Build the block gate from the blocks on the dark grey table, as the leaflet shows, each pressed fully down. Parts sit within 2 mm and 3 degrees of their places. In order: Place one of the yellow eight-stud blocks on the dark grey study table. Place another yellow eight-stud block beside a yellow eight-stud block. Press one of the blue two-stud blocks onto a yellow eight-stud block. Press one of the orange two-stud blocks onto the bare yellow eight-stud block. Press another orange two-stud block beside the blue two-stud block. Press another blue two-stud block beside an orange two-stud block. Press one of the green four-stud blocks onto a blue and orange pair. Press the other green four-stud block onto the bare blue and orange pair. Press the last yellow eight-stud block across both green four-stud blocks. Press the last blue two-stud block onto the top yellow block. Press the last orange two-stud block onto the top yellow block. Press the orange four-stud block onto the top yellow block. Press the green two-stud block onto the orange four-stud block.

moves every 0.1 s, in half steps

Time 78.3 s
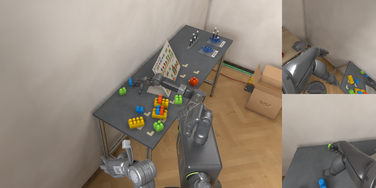C546 R488845586449581472449498586079t515500624i521594625m504594626r487595621l473592608e597819544 L478728381499558581593470523096t515512623i521394624m504394625r487393622l472396602e509761309

B464467566
B467470561
B470474556
B474478547
B477481540
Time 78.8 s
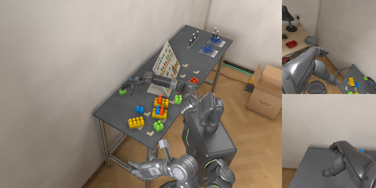C546 R472845581456581462432498574079t515500624i521594625m504594626r487595621l473592608e586819563 L503728379482558579586470541096t515512623i521394624m504394625r487393622l472396602e551761315

B481484533
B486489525
B491492516
B496496508
hold
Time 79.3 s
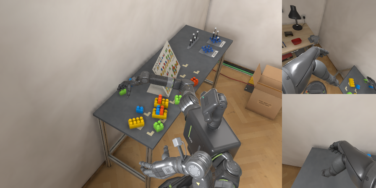C546 R467845579459581459427498569079t515500624i521594625m504594626r487595621l473592608e581819570 L511728379477558578583470547096t515512623i521394624m504394625r487393622l472396602e566761319

hold
hold
hold
hold
hold
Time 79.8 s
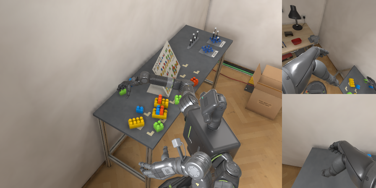C546 R467845579459581459428498569079t515500624i521594625m504594626r487595621l473592608e581819570 L511728379477558578583470547096t515512623i521394624m504394625r487393622l472396602e566761319

hold
hold
R505504520502508500500
R512510546504518500500
R518516573504528500500
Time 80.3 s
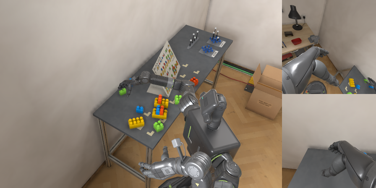C546 R468846586455582464434496575079t515500624i521594625m504594626r487595621l473592608e582820569 L511728378477558578583470547096t515512623i521394624m504394625r487393622l472396602e566761319

R521518591504534500500
R521520601506536500500
R519518601508536500500e498504498
R517514599506538498500e490500500
R517512599506538498500e482500503
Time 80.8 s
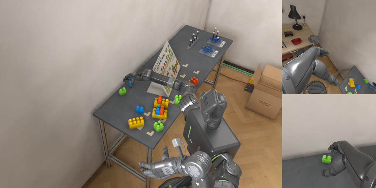C546 R474851613448584484461494592079t515500624i521594625m504594626r487595621l473592608e582822568 L511728379477558578583470547096t515512623i521394624m504394625r487393622l472396602e566761319

R517512601508538498500
R517514603508540498500
R513518602506540496500
R509526596506538496500
R503534582506532496500e448490504
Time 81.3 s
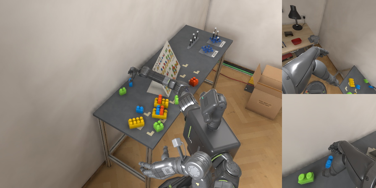C546 R479858641448585506494490599079t515500624i521594625m504594626r487595621l473592608e573822569 L511728379477558578583470547096t515512623i521394624m504394625r487393622l472396602e566761319

R500542562506524498500e452492502
R499536534504514498500
R500526510
R500512498
hold
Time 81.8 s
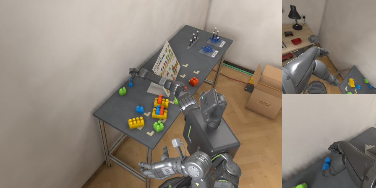C546 R479866647450586512502488599079t515500624i521594625m504594626r487595621l473592608e566822569 L511728378477558578583470547096t515512623i521394624m504394625r487393622l472396602e566761319

hold
hold
R498498498
hold
hold
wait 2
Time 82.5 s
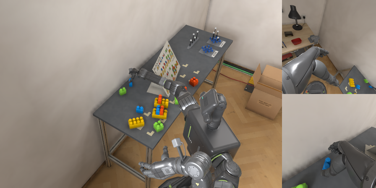C546 R479866647450586512502488599079t515500624i521594625m504594626r487595621l473592608e566822569 L511728379477558578583470547096t515512623i521394624m504394625r487393622l472396602e566761319

R500522498500500502500t500503500i500497500m500498500r500497500l500496501
R500548500t500509500i500492500m500492500r500491500l500490501
R500560500t500512500i500488500m500488500r500487500l499488501
R500552498t500512500i500488500m500488500r500487500
R500536498t500501500i500498500m500497500r500494500l499501499
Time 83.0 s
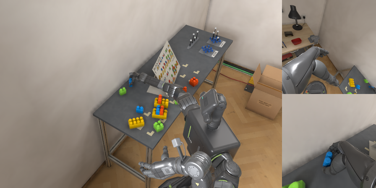C546 R479878648450586511502488599055t515512624i521581625m504582626r487581621l472579610e562826567 L511728379477558578583470547096t515512623i521394624m504394625r487393622l472396602e566761319

R500516498t501512499i500494500m500497499r500495500l500500499
Rt502529495i499486498m500493498r500497500
Rt504544486i499476495m500487497r500497500l500498500
Rt504543485i499474494m500487497
Rt504543485i500472494m500484497r500497500l500497500
Rt503539487i500473494r500496500l500497500
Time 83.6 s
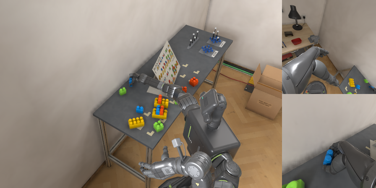C546 R479879648450586512502488599049t515517624i521581625m504582625r487577621l472579609e561827566 L511728378477558578583470547096t515512623i521394624m504394625r487393622l472396602e566761319

Rt503534490i500477496m501486497
R500496498t502527493i499481497m501489498
R500480498t501519496i499486498m500492498
R500462492t500514498i499489499m500493499
R499446468500496500500t500512498i500490499m500494499
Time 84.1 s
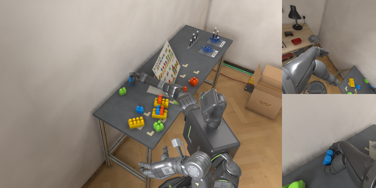C546 R479876647450586512502488599051t515515624i521581625m504581625r487574621l472576609e563826567 L511728379477558578583470547096t515512623i521394624m504394625r487393622l472396602e566761319

R498438440498490500500i500490499m500494499e554494508
R497438418498486502500t501518497i500488499m500493499e560498506
R495442408498484502500t502527495i499484498m500490499e554502500
R493448404498484500500t502531493i499482497m500489498e544504497
R487448402496480500500e534500497
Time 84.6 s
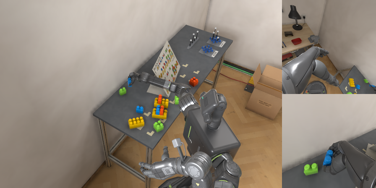C546 R478861627448585505491489599050t515515624i521580625m504581626r487574621l472576609e577826567 L511728378477558578583470547096t515512623i521394624m504394625r487393622l472396602e566761319

R483452403496478502500t502529493e526496501
R477452405496474502500t502527494i500483497m501490498
R471454405496470502500
R467456403494466500500t502525495i500484498m500491498
R473460401494466500500t502524495i500485498e500484508
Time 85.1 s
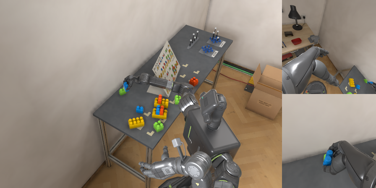C546 R471849602447584490468492594050t515515624i521580625m504581625r487574621l472576609e581825567 L511728379477558578583470547096t515512623i521394624m504394625r487393622l472396602e566761320

R483464397496468500500t502523495i499486498m500492498e504486506
R493468396496470500500t501522496e506490504
R496470394494470500500e506494502
R500470394494470500500i500486498e504496502
R502468394496472500500e502492504
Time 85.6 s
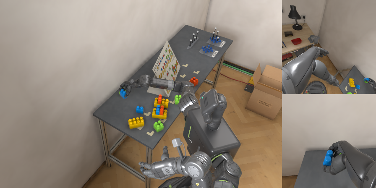C546 R468841575452583472443495582050t515515624i521580625m504581625r487574621l472576609e582822568 L511728379477558578583470547096t515512623i521394624m504394625r487393622l472396602e566761319

R505466398496470500500t502523495e496488506
R507460398496468500500e492486508
R507456402494466498500e488484510
R507454404494466498500t502525495i500485498m500491499
R505460422496472498500t502526495
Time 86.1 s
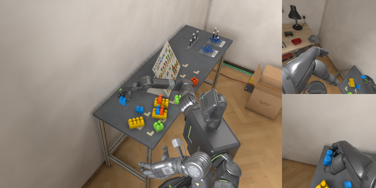C546 R469831548463582457423498563050t515515624i521580625m504581625r487574621l472576609e579818571 L511728378477558578583470547096t515512623i521394624m504394625r487393622l472396602e566761320

R506470440498478498500
R503482466498488498500t502525495i499485498m500491498
Rt502524495
hold
hold
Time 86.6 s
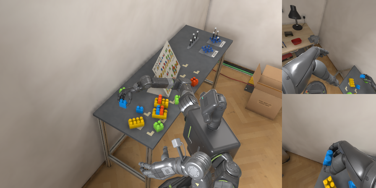C546 R470827540468582452417500555050t515515624i521580625m504580625r487574621l472576609e576817571 L511728378477558578583470547096t515512623i521394624m504394625r487393622l472396602e566761319

B500500498
B499500492
Rt502523495i500486498m500492498 B498499484
B497499475
B497499466
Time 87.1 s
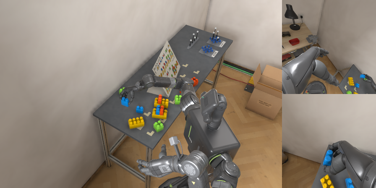C546 R475827545466582454419500559050t515515624i521580625m504581625r487574621l472576609e582817572 L509728382480558579585470543096t515512623i521394624m504394625r487393622l472396602e561761321

B496499457
Rt502524495i499485498 B495499450
B494498443
B493498436
B493498430
